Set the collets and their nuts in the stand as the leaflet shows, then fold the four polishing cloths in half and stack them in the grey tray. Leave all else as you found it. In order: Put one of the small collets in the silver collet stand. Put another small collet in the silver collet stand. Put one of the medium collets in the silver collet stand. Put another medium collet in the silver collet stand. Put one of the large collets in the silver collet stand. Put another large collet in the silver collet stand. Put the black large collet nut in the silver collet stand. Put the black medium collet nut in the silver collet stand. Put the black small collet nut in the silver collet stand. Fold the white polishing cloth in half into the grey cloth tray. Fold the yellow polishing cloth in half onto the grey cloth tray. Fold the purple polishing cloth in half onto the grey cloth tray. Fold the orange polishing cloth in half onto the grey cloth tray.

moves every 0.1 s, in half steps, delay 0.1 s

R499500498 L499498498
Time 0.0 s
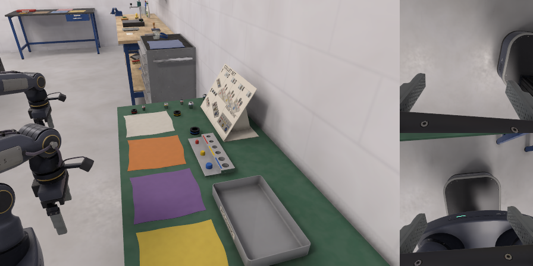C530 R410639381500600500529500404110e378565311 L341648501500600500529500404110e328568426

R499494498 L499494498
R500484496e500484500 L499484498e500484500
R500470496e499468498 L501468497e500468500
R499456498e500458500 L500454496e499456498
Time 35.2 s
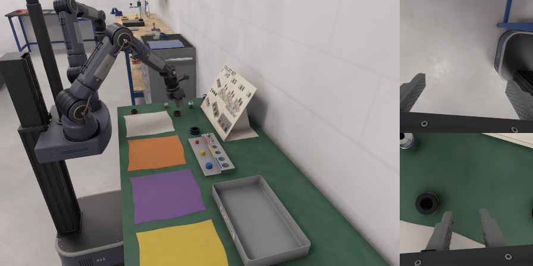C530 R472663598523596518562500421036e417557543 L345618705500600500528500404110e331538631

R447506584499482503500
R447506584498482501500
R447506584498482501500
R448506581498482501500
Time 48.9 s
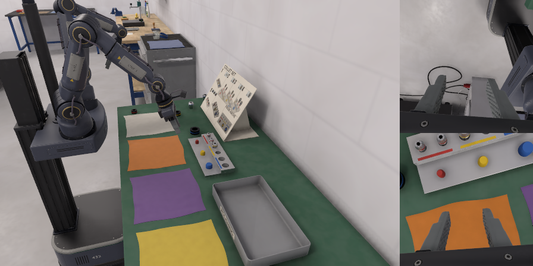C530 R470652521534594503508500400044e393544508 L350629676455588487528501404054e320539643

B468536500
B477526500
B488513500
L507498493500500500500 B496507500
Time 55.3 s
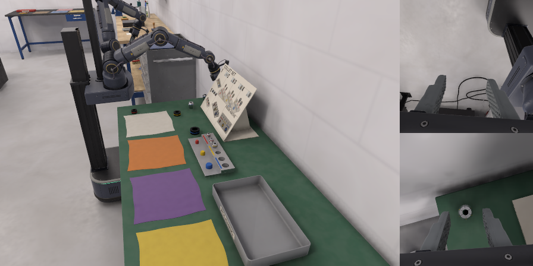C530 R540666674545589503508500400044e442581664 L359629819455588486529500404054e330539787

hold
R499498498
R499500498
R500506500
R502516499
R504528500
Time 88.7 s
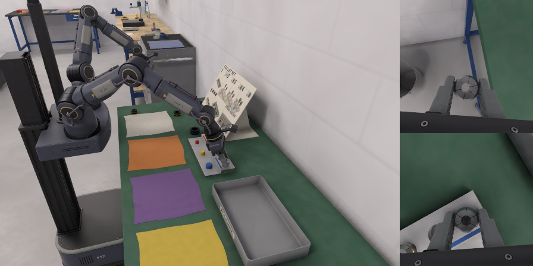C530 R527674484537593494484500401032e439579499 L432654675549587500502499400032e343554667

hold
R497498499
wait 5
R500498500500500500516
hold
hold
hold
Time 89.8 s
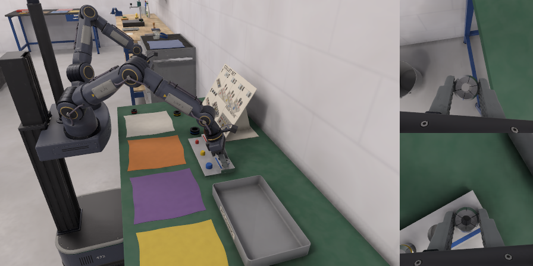C530 R528674484537593494484500401037e439579499 L432654675549587500502499400032e343554667

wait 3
R497498499
hold
hold
R496480500
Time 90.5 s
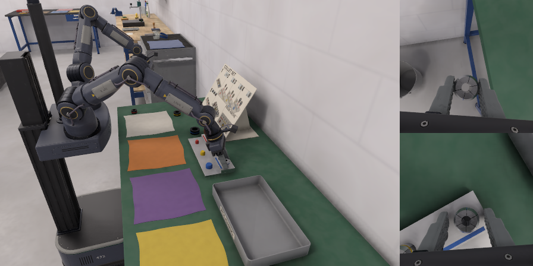C530 R528674484537593494484500401048e439579499 L432654675549587500502499400032e343554667

R494458502
R486442511498498501500
R478442526499494503500
R469460548500490504500
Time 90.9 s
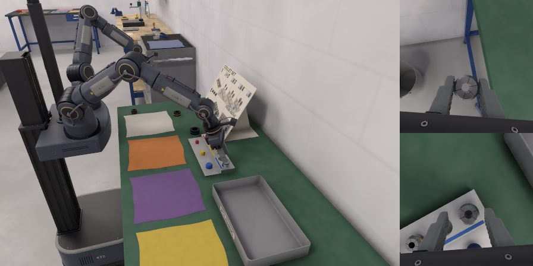C530 R525664487537593495486500401048e435572500 L432654675549587500502499400032e343554667

R459482566500488507500
R455498579501484509500
R451502583501482509500
R451504586501482509500
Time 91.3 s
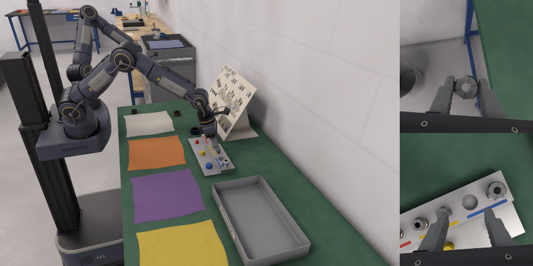C530 R516663502532595499497500400048e431565505 L433654675548587500502499400032e343554667

R453504585500484507500
R454506584500484507500
R455506586500484507500
R461506587500486507500
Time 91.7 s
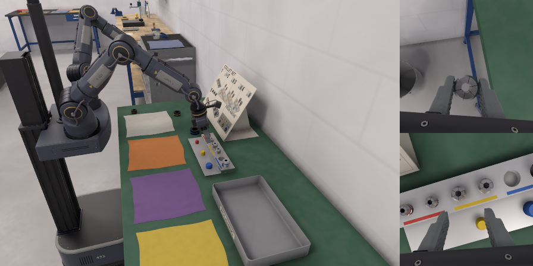C530 R507664521527596502509499400048e428561512 L432654675549587500502499400032e343554667

R465508589500486507500
R469510589500488507500
R470512590500488507500
R470512593499488506500
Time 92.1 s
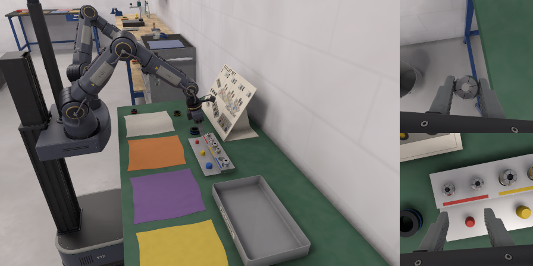C530 R500666540522598504519500402048e428561520 L432654675549587500502499400032e343554667

R471510588499490506500
R473508579499490506500
R478508569500490504500
R481506555500492504500
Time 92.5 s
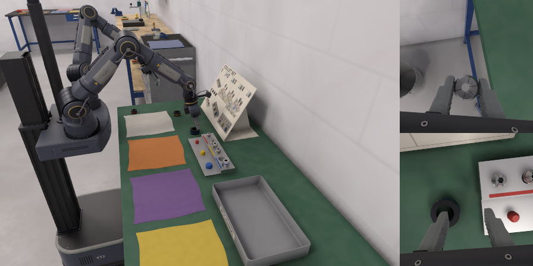C530 R495668555518598504525499403048e428562528 L432654675549587500502499400032e343554667

R486504537
R493502519500498500500
hold
hold
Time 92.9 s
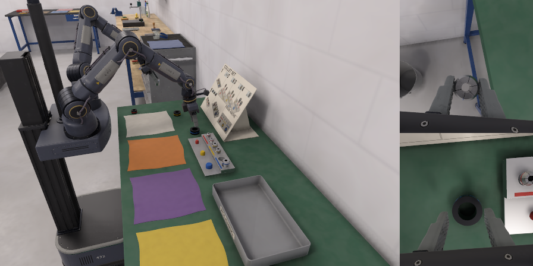C530 R493669562517599504528499404048e428563532 L432654675549587500502499400032e343554667

hold
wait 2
R500498496
hold
hold
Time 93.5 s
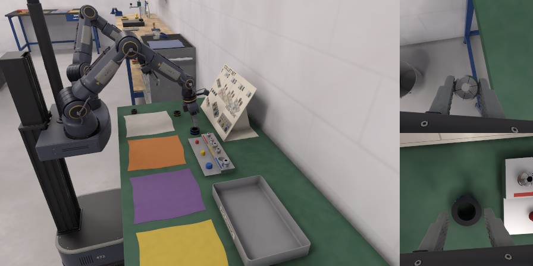C530 R494669562517598504528500404048e428563532 L432654675549587500502499400032e343554667

hold
R499504498500500500520
R497510499
R497516499
R496520498
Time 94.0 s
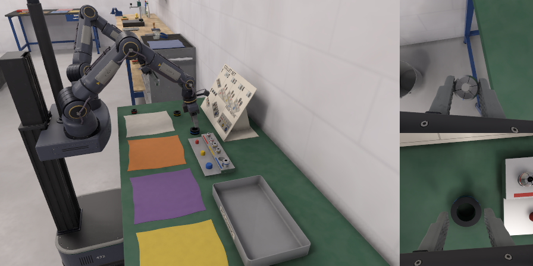C530 R494671562517598504528500404048e429564533 L432654675549587500502499400032e343554667

R498524497
R499524498
R497522499
R497522499
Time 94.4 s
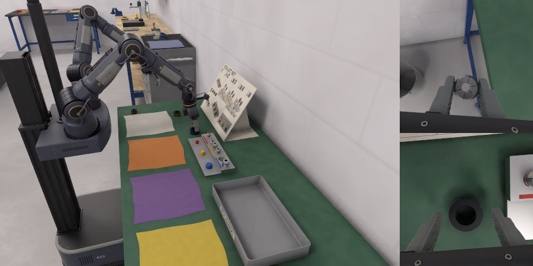C530 R493676562517599504528500404068e431566534 L432654675549587500502499400032e343554667

R496520498
R499518498503500501500
R499512498
R499508498
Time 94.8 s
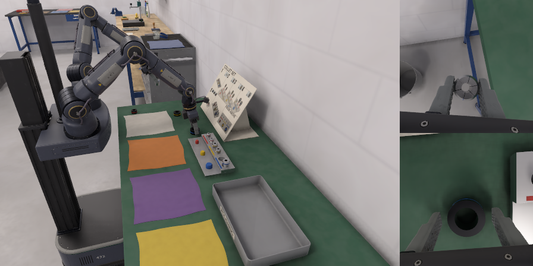C530 R493680562516599505528501404068e432568534 L432654675549587500502499400032e343554667

R497504499
hold
hold
hold
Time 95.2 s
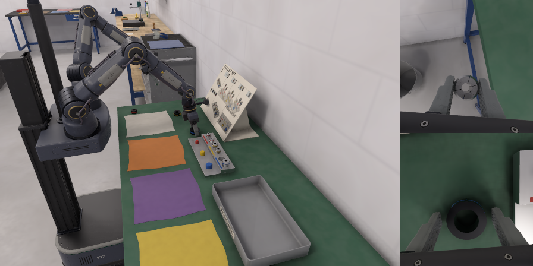C530 R493681562516599505528501404068e432569534 L432654675549587500502499400032e343554667

R499498498500500500460
R499498498500500500460
R499498498500500500460
hold
R499498498500500500460
R499498498500500500490
